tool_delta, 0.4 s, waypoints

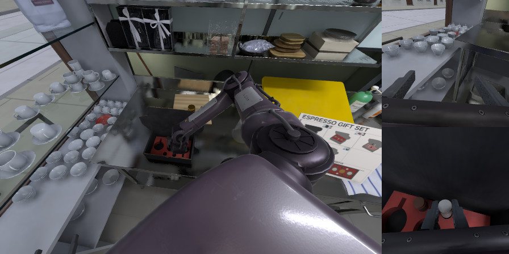R -84 658 429, -15 71 69, 98 0 21, 22. L -512 668 -62, -36 29 89, 93 4 36, 110. Base. Head -42 52. Camera 1578, 0 79 61, 100 0 0

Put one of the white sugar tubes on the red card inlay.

R493500507500500500492 L500500500500500500500 B500500500 E500500
